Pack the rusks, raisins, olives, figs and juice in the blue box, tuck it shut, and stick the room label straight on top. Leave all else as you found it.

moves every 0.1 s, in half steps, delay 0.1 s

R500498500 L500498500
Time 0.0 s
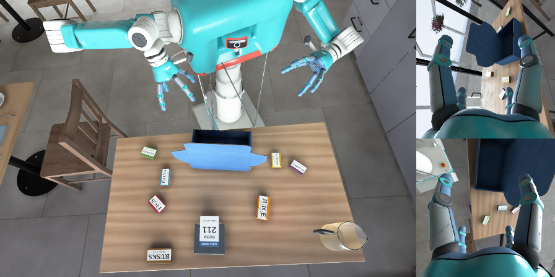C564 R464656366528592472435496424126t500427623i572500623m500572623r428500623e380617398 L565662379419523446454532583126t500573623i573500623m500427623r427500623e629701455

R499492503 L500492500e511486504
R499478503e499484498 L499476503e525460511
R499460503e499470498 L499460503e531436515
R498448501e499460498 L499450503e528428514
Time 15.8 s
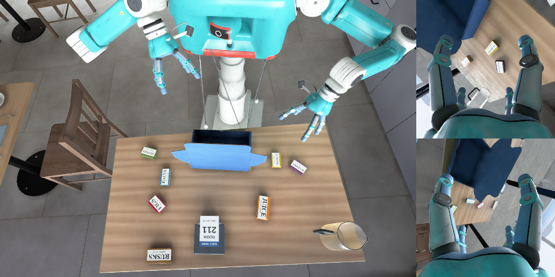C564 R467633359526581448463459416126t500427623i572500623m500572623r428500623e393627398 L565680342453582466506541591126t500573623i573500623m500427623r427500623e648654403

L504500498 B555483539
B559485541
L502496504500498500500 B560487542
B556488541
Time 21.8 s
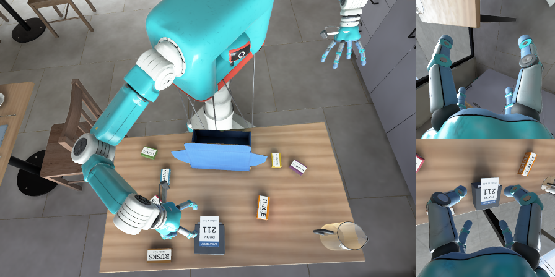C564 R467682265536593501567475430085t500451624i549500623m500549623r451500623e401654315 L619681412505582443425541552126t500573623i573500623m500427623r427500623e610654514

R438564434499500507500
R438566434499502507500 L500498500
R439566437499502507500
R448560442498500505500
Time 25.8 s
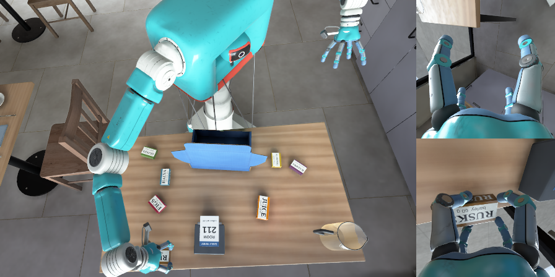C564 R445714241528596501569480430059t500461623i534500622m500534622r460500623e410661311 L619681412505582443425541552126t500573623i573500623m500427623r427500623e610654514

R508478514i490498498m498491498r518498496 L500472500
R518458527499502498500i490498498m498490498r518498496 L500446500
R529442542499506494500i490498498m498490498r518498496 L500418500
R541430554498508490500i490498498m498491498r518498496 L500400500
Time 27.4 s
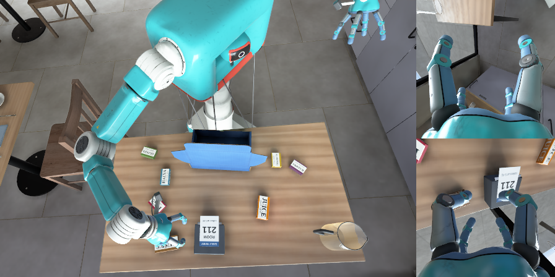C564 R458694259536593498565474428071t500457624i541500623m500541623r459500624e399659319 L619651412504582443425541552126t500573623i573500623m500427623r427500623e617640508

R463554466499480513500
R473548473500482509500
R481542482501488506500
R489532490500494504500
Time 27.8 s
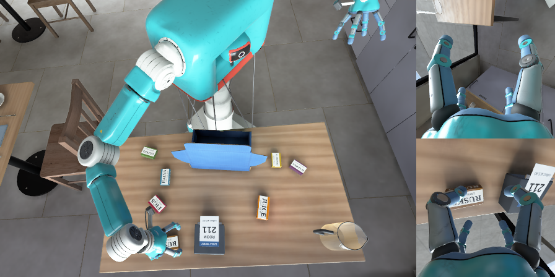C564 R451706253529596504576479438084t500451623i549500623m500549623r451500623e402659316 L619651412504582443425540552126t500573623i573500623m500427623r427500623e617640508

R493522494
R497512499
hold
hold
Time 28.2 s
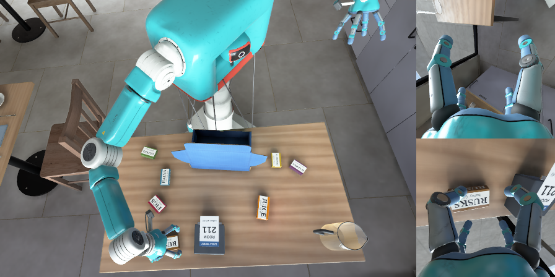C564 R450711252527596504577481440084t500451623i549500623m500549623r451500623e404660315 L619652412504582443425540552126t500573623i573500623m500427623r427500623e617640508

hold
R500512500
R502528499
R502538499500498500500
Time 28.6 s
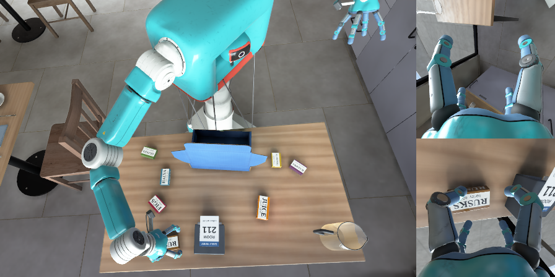C564 R450713252527596504577481440084t500451623i549500623m500549623r451500623e404661315 L619651412504582443425540552126t500573623i573500623m500427623r427500623e617640508

R502538499
R503534501
R503528501
R502514499
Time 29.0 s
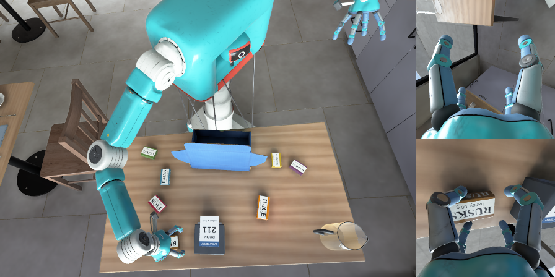C564 R451721252527596504578481440084t500451623i549500623m500549623r451500623e407665315 L619651412504582443425540552126t500573623i573500623m500427623r427500623e617640508

hold
hold
Rt500504500i496500500m500496500r504500500
Rt500512500i488500500m500488500r512500500
R498498501500498500500i488500500m500488500r512500500
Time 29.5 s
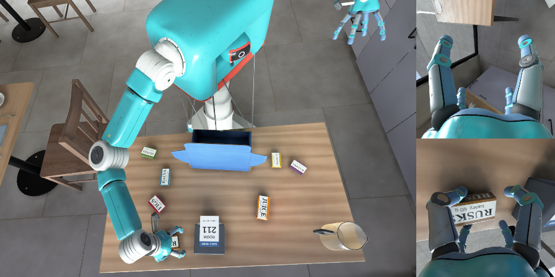C564 R451722251527596504578481441080t500453623i547500623m500547623r453500623e407666315 L619651412504582443425540552126t500573623i573500623m500427623r427500623e617640508

Rt500512500i488500500m500488500r512500500
Rt500502499i497500499m500497499r504500499
Rt500507498i491500498m500491498r512500497
Rt500514496i484500495m500484495r521500494
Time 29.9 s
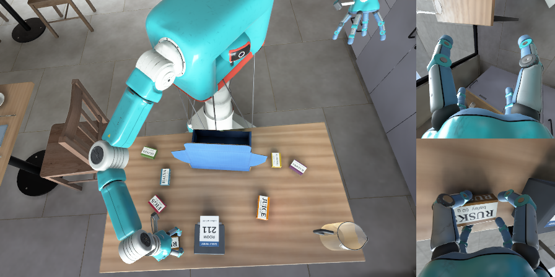C564 R451722251527596505579481441062t500460624i536500623m500536623r459500623e407666315 L619652412504582443425540552126t500573623i573500623m500427623r427500623e617640508

Rt500516496i483500495m500483495r523500494
hold
Ri486500496m500487497r523500494
R500494500
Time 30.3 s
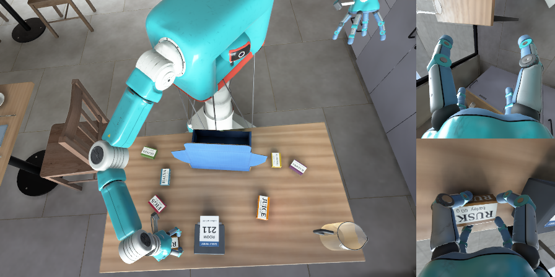C564 R451722251527596505579481441057t500462623i533500622m500533622r460500623e407666315 L619652412504582443425540552126t500573623i573500623m500427623r427500623e617640508

R500480500i486499496m499487497r523499494
R500466500
R499460503
R499464503
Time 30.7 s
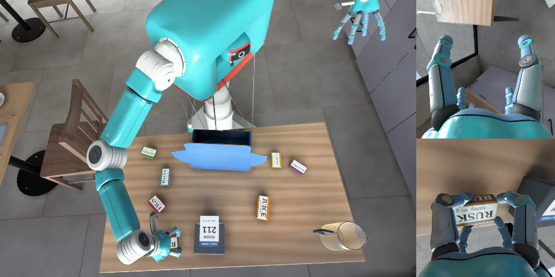C564 R451718251527596505578481441057t500462623i533500622m500532622r460500623e407664315 L619652412504582443425540552126t500573623i573500623m500427623r427500623e617640508

R498478501i486499497m499488497r523499494
Ri486498497m499488497r523498494
Ri486498497m498488497r523498494
Ri486498496m498488497r523498494
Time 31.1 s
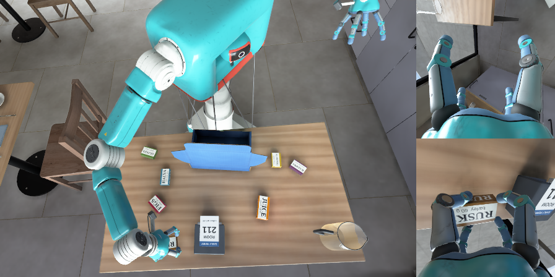C564 R451714251527596505579481441057t500462623i533500622m500533622r460500623e405662315 L619652412504582443425540552126t500573623i573500623m500427623r427500623e617640508

R501494502i486498496m498488497r523498494
R509476511499502498500i486498496m498488497r523498494
R519454524498506496500i486498496m498488497r523498494
R531434541499510494500i486497496m498488497r523497494
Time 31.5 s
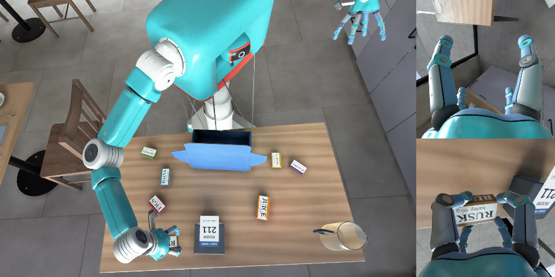C564 R453711253528596504578480440057t500462623i533500622m500533622r460500623e405662315 L619652412504582443425540552126t500573623i573500623m500427623r427500623e617640508

R541422552500512489500i486497496m497488497r523497494
R547418556501514487500i486497496m497488497r523497494
R549416555501514487500i486497496m497488497r523497494
R550416554501516487500i486497496m497488497r523497494
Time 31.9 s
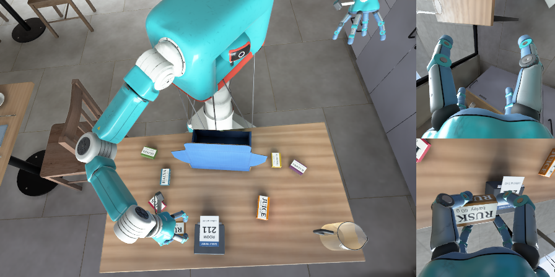C564 R462695264536593500569474433057t500462623i533500622m500533622r460500623e399659319 L619651412504582443425540552126t500573623i573500623m500427623r427500623e617640508

R550416554500516485500i487497496m497488497r523497494
R550416554500516485500t500515496i487497496m497488497r523497494
R550416554501518487500i487496496m497488497r524497493
R551416552501518487500i487496496m497488497r524496493
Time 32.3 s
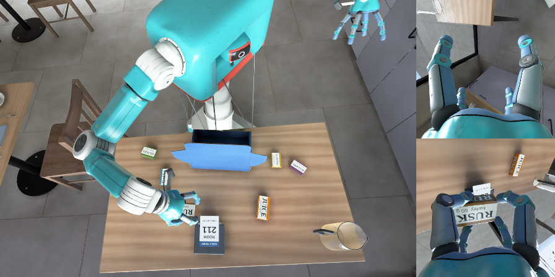C564 R473677275545589494558466425057t500462623i533500622m500533622r460500623e398658320 L619651412504582443425540552126t500573623i573500623m500427623r427500623e617640508

R551416552501516487500i487496496m496488497r524496493
R553418551501514487500i487496496m496488497r524496493
R552420549501514487500i487496497m496489497r524496493
R547430542500512489500i488496497m496489497r524496493
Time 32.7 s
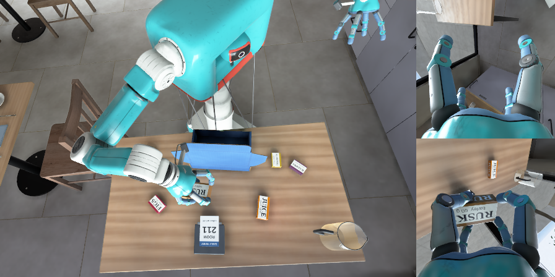C564 R485659286552585488545461419057t500462623i533500622m500532622r460500623e400653315 L619651412504582443425540552126t500573623i573500623m500427623r427500623e617640508

R540440535501508493500i488496497m496489497r524496493
R529456526502504495500t500516496i488496497m496489497r524496493
R519470518501502497500i488496497m496489497r524496493
R509484509i488496497m496489497r524496493
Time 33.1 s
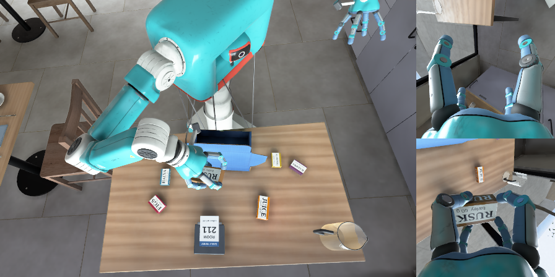C564 R493647292555582486538460417057t500462623i533500622m500533622r461500623e404644309 L619652412504582443425540552126t500573623i573500623m500427623r427500623e617640508

Ri488496497m496489497r525496493
Ri488495497m496489498r525496493
Ri488495497m496490497r524496493
Rt500516495i488495497m496489497r524495493
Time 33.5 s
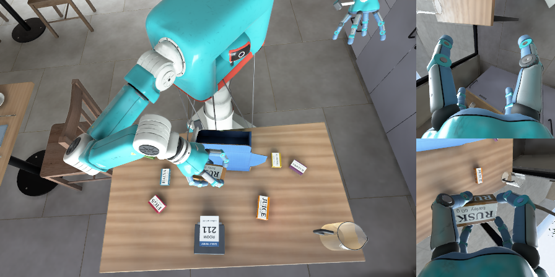C564 R494646293555582486538460417057t500462623i533500622m500533622r461500623e405642308 L619652412504582443425540552126t500573623i573500623m500427623r427500623e617640508

R500498500i488495497m495489497r524495493 B500500495
Ri488495497m495490497r524495493 B500500487
Rt500515496i488495497m495490497r523495493 B500500477
R495496502i489495497m495490497r523495493 L496496502 B500499468
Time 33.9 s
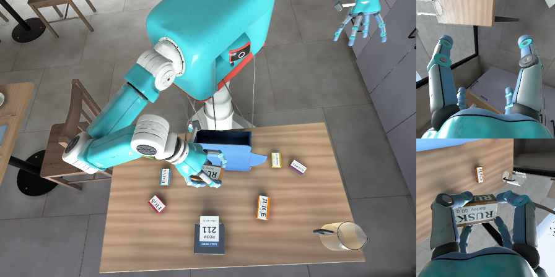C564 R492647293555582484536460416057t500462623i533500622m500533622r460500623e403642309 L619652410503582443426540554126t500573623i573500623m500427623r427500623e618640507

Ri489495497m495490497r523495493 B500498459
Ri489495497m495490497r523495493 L501498497 B500498451
Ri489495497m495490497r523495493 B500497443
R498498501i489495497m495490497r523495493 B500495437
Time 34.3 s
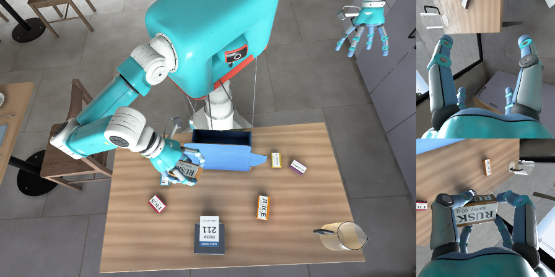C564 R475646295553582478526460412057t500462623i533500622m500533622r461500623e391643321 L617651395496582443433541562126t500573623i573500623m500427623r427500623e627640493

Ri489495497m495490498r523495494 L497498499 B500494432
Ri489495497m495490498r523495494 B500492427
Ri489495497m495490497r523495493 B500491423
Ri489495497m495490497r522495494 B500489422
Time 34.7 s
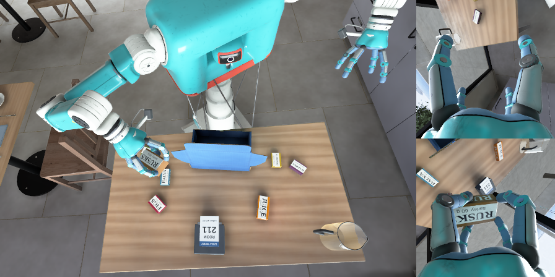C564 R449646302547582467507460409057t500462623i533500622m500533622r461500623e373643344 L608651370484582445448541575126t500573623i573500623m500427623r427500623e639640465

Ri489494497m494490497r522495494 B499487422
R498498501i490494497m494491497r523495493 L500498500 B498485423
Ri490494498m494491498r523495494 B498483424
Ri490494498m494491498r523494494 B498480424
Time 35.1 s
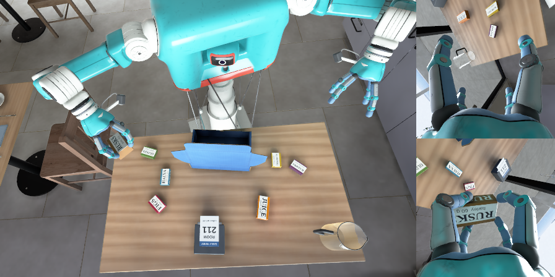C564 R423646317538582457485460410057t500462623i534500622m500533622r461500623e359643375 L593651345471582450467540585126t500573623i573500623m500427623r427500623e646640429

Ri490494498m494491498r523494494 B498478427
Ri490494497m494490497r522494493 B497476433
Ri490494497m494491497r523494493 B497474440
Ri490494498m494491498r523494494 B497472443
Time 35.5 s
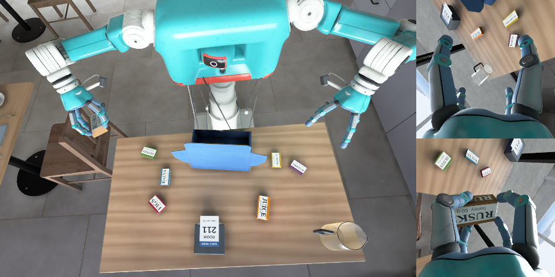C564 R402646334527582450465460415057t500462623i534500622m500533622r461500623e353643407 L575651324461582458486540590126t500573623i573500623m500427623r427500623e644640394

Ri490494498m494491498r523494494 B497470444
R499498498i490494498m494491498r522494494 B497469450
Ri490494498m494491498r522494494 B498467454
Ri490494498m494491498r523494494 B500466459
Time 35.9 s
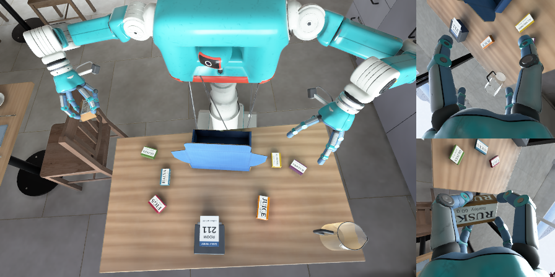C564 R391647349520582446454460421057t500462623i534500622m500533622r461500623e353643429 L561651315456582463499540591126t500573623i573500623m500427623r427500623e639640373

R500498500i490494498m494491498r523494494 L500498500 B501465469
Ri490494498m494491498r522494494 B502464484
R504496500i490494498m493491498r522494494
Ri491494498m493491498r523494494 L502496505
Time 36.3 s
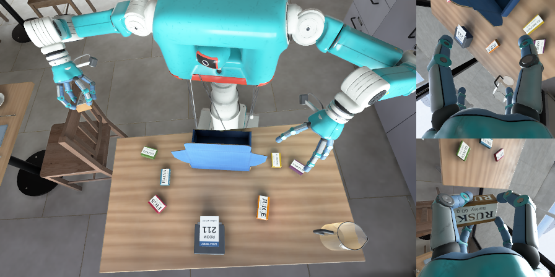C564 R387647356516582445448460424057t500462623i534500622m500533622r461500623e354643440 L554652311453582467506540591126t500573623i573500623m500427623r427500623e635640363

Ri491493498m493491498r523494494
Ri491493498m493491498r522494494
Ri491493498m493492498r522494494
Ri491493498m493492498r523494494
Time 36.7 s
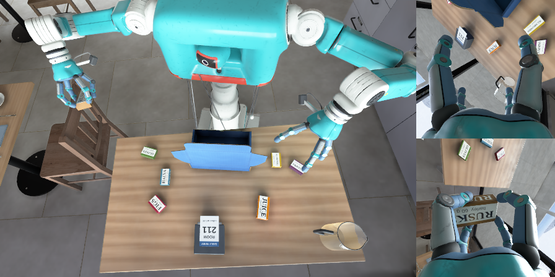C564 R387647358516582445448460425057t500462623i534500622m500533622r461500623e355643442 L553651311453582467507540591126t500573623i573500623m500427623r427500623e635639361

Ri491493498m493492498r523494494
Ri491493498m493492498r522494494
Ri491493498m493492498r522494494
Ri491493498m493492498r522493493
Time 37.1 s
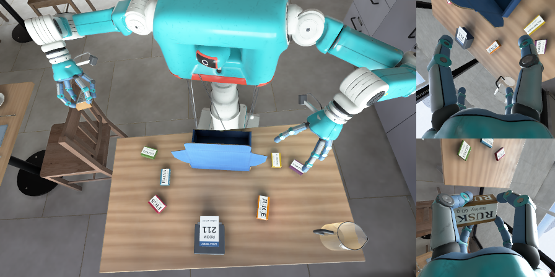C564 R386647358516582445448460425057t500462623i534500622m500533622r461500623e355643442 L553651311453582467507540591126t500573623i573500623m500427623r427500623e635639361

Ri491493498m493492498r523493493 L499502498t500495500i495500500m500505500r505500500 B500500500
Ri491493498m493492498r523493493 L496520486502494499500t500488500i488500500m500512500r512500500
Ri491493498m493492498r522493494 L493540479503488497500t500488500i488500500m500512500r512500500
R503498492500498500500i491493498m493492498r522493494 L492564458508476494500t500491500i489500500m500511500r511500500
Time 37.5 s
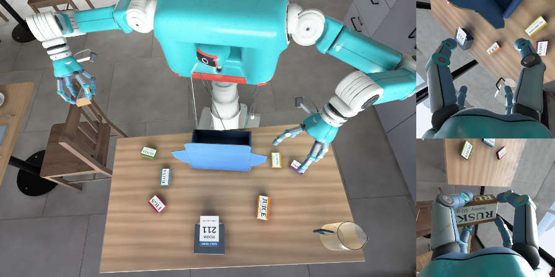C564 R386646361515582444447459426057t500462623i534500622m500533622r461500622e355643446 L551654310454582467505540592115t500564624i564500624m500436624r436500624e633641359

R504500485i491493498m493492498r522493494 L485580447512468492500t500494500i489500500m500511500r511500500
R499498498i491493498m493492498r522493494 L474576452509466491500t500495500i489500500m500511500r511500500
R497496512i491493498m493492498r522493494 L468570457509468491500t500495500i489500500m500511500r511500500
R498498510500502500500i491493498m493492498r522493494 L466568454511468491500t500494500i496500500m500504500r504500500
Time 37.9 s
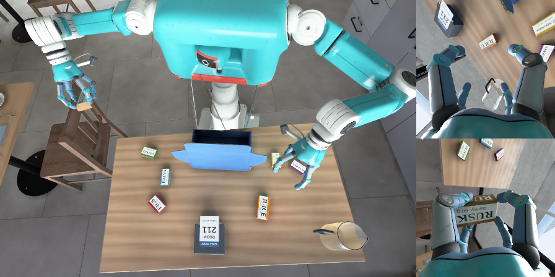C564 R387646357516582445448460425057t500462623i534500622m500533622r461500622e355642442 L548671298467587464485532593093t500555624i551500623m500449624r449500623e627647353

R499498503i491493498m493492498r522493494 L467568451511468491500t500493500i496500500m500504500r504500500
Ri491493498m493492498r522493494 L468568453511468491500t500499500i498500500m500502500r502500500
Ri491493498m493492498r522493494 L467568456511466491500t500496499i486500498m500514498r514500498
R499498503i491493498m493492498r522493494 L467570456512466492500t500498500i499500500m500501500r501500500
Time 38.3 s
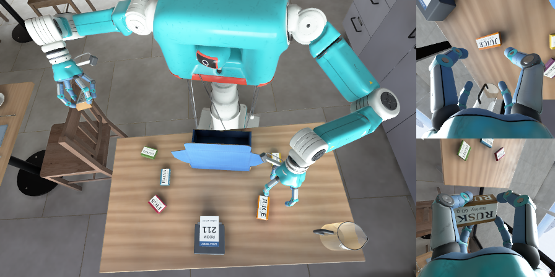C564 R387646357516582445448460425057t500462623i534500622m500533622r461500622e355643442 L541687288481592467465525590082t500550624i546500623m500454623r454500623e614655343

Ri491493498m493492498r522493494 L466574454510468493500t500496500i502500500m500498500r498500500
Ri491493498m493492498r522493494 L470570461508474494500
Ri491493498m493492498r522493494 L475562469507480495500
Ri491493498m493492498r522493494 L484546479503486497500
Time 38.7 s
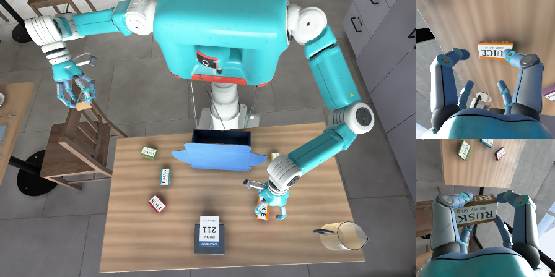C564 R386647357516582445448460425057t500462623i534500622m500533622r461500622e355643442 L534703278493596472447520582077t500546623i545500623m500455623r455500623e598662337

Ri491493498m493492498r522493494 L491532491502494499500
Ri491493498m493492498r522493494 L498514496
Ri491493498m493492498r522493494
Ri491493498m493492498r522493494
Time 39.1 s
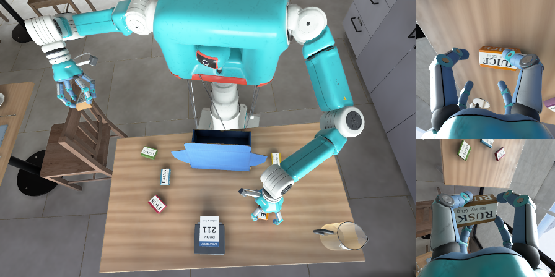C564 R386647357516582445448460425057t500462623i534500622m500533622r461500622e355643442 L533709276495596473443519580077t500546623i545500623m500455623r455500623e592665336

Rt499515496i491493498m493492498r522493494
Rt499515496i491493498m493492498r522493494 L500500500
Rt499515496i491493498m493492498r522493494 L496512495
Rt499515496i491493498m493492498r522493494 L491526491
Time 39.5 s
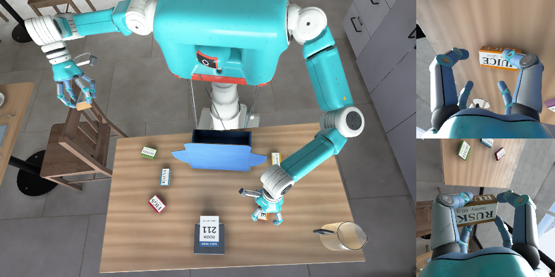C564 R386647357516582445448460425057t500462623i534500622m500533622r461500622e355643442 L533710276495596473443519580077t500546623i545500623m500455623r455500623e592665336

Rt499515496i491493498m493492498r522493494 L494536492
Rt499515496i491493498m493492498r522493494 L498540496
Rt499515496i491493498m493492498r522493494 L499536498
Rt499515496i491493498m493492498r522493494 L499530498
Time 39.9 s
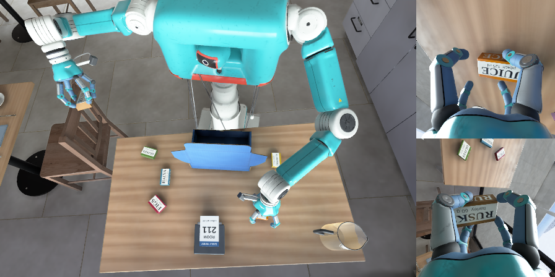C564 R386647357516582445448460425057t500462623i534500622m500533622r461500622e355643442 L532718274495596473443519580077t500546623i545500623m500455623r455500623e589667337

Rt499515496i491493498m493492498r522493494 L500516500
Rt499515496i491493498m493492498r522493494
Rt499515496i491493498m493492498r522493494
Rt499515496i491493498m493492498r522493494 Lt500495500i495500500m500505500r505500500
Rt499515496i491493498m493492498r522493494 Lt500488500i488500500m500512500r512500500
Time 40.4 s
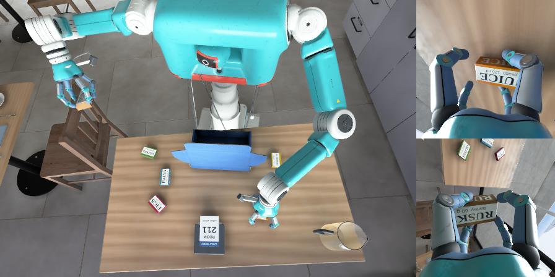C564 R386647358516582445448460425057t500462623i534500622m500533622r461500622e355643442 L531721274494596473443519580077t500545623i545500623m500455623r455500623e588669338

Rt499515496i491493498m493492498r522493494 Li488500500m500512500r512500500
R501496502t499515496i491493498m493492498r522493494 Lt500488500i488500500m500512500r512500500
Rt499515496i491493498m493492498r522493494 Lt500497499i496500499m500504499r505500499
Rt499515496i491493498m493492498r522493494 Lt500492497i489500496m500511496r514500496
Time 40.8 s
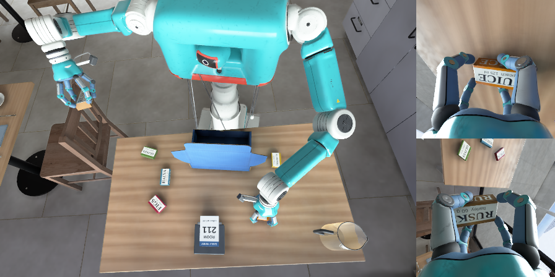C564 R386647358516582445448460425057t500462623i534500622m500533622r461500622e355643442 L531721274495596473443519580054t500535624i532500623m500468623r464500624e588669338

Rt499515496i491493498m493492498r522493494 Lt500485495i482500493m500518493r523500492
Rt499515496i491493498m493492498r522493494 Lt500484495r523500492
Rt499515496i491493498m493492498r522493494
Rt499515496i491493498m493492498r522493494 Lm500514495
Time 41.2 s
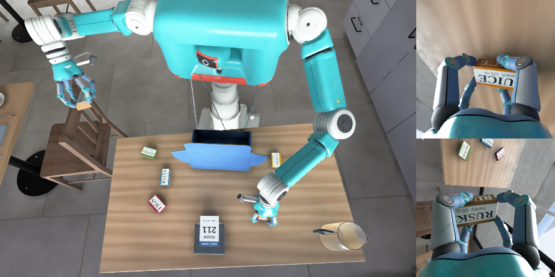C564 R386647358516582445448460425057t500462623i534500622m500533622r461500622e355643442 L532722274495596473443519580049t500534623i529500622m500471621r465500623e588669338

Rt499515496i491493498m493492498r522493494 L501494502
Rt499515496i491493498m493492498r522493494 L500478500i485501495r523501492
Rt499515496i491493498m493492498r522493494 L500464500
Rt499515496i491493498m493492498r522493494 L500458500
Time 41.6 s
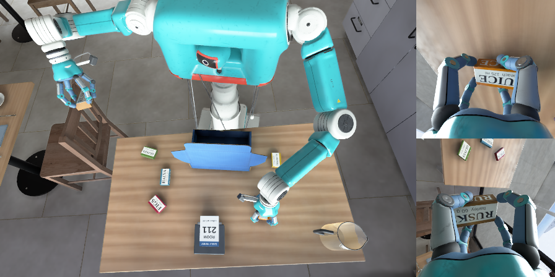C564 R387647357516582445448460425057t500462623i534500622m500533622r461500622e355643442 L531719274495596473443519580049t500534623i529500622m500472621r465500623e589669337

Rt499515496i491493498m493492498r522493494 L501464502i486501495m499513496r523501492
Rt499515496i491493498m493492498r522493494 L498478501i486501495m499513496r523501492
Rt499515496i491493498m493492498r522493494 Li486501495m499513496r523501492
Rt499515496i491493498m493492498r522493494 Li486502495m499513496r523502492
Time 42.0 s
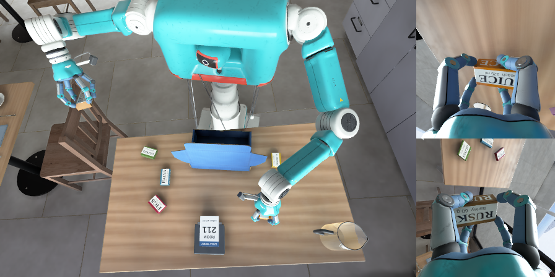C564 R386647358516582445448460425057t500462623i534500622m500533622r461500622e355643442 L531714274495596473443519580049t500534623i529500621m500472621r465500623e589666336

Rt499515496i491493498m493492498r522493494 Li486502495m499513496r523502492
R504500498t499515496i491493498m493492498r522493494 L501496502i486502495m498513495r523502491
R518512486502500499500t499515496i491493498m493492498r522493494 Li486502495m498512495r523502491
R537526470504500494500t499515496i491493498m493492498r522493494 Li486502495m498512495r523502491
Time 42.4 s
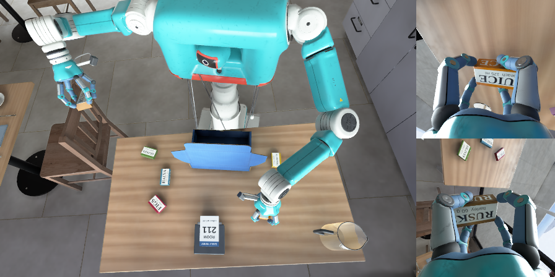C564 R387647357516582445448460425057t500462623i534500622m500533622r461500622e355643442 L531714274495596473443519580049t500534623i529500621m500472621r465500623e589666336

R562540462510500487500i491493498m493492498r522493494 Li486502495m498512496r523502492
R579546461515502480500i491493498m493492498r522493494e495474443 Li486503495m498512496r523503492
R590546467520502476500i491493497m493492498r522493493e498494426 Li486503496m498512497r523503492e503494497
R595544473523502472500i491493497m493492498r522493493e506520414 Li486503496m498512497r523503492
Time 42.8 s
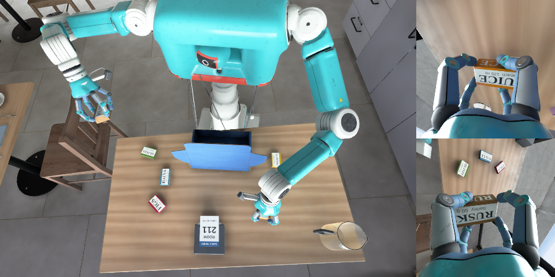C564 R401657349524585453443473422057t500462623i534500622m500533622r461500622e353637434 L532714274495596473443519580049t500534623i529500621m500472621r465500623e589666336

R598542480524502474500t499515496i491493498m493492498r522493494e514540408 Li486503495m497512496r523503492
R601542486523502479500t499515496i491493498m493492498r522493494 Li486503495m497512496r523503492
R603542489521504484500t499515496i491493498m493492498r522493494 Lt500485495i486503495m497512496r523503492
R602542492519506489500t499515496i491493498m493492498r523493494 Li486504496m497512496r523503492
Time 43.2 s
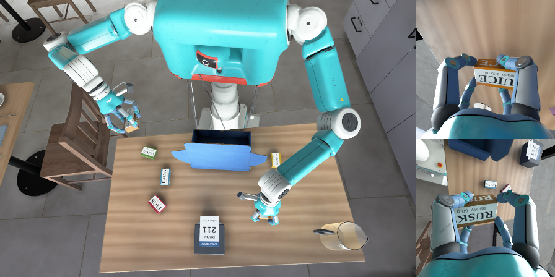C564 R423667344538586467439497421057t500462623i534500622m500533622r461500622e356644415 L531714274495596473443519580049t500534623i529500622m500472622r465500623e590665336

R602542494515506495500t499515496i491493498m493492498r523493494 Li486504495m497512496r523504491
R602542494514506502500i491493498m493492498r522493494 Li486504495m497512496r523504491
R601544495510508509500i491493498m493492498r522493494 Li486504495m497512496r524504491
R600548493506512515500i491493498m493492498r522493494 Li487504495m497512496r524504491
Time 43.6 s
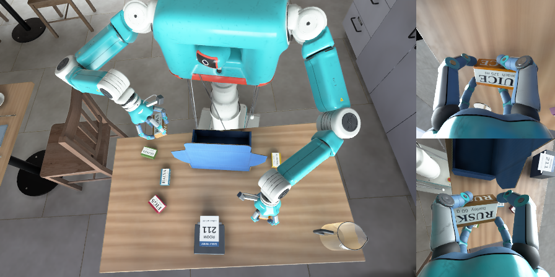C564 R446677342538589476435507424057t500462623i534500622m500533622r461500622e366653394 L531714274495596473443519580049t500534622i529500622m500472622r465500622e590665336

R597552492503514523500i491493498m493492498r522493494 Li487504496m497511497r524504492
R594558491502514525500i491493498m493492498r522493494 Li487504496m497511497r524504492
R589566489499514527500i491493498m493492498r522493494 Lt500484495i487504496m497511496r524504491
R582572488498514529500i491493498m493492498r522493494 Li487504496m497512496r524504491
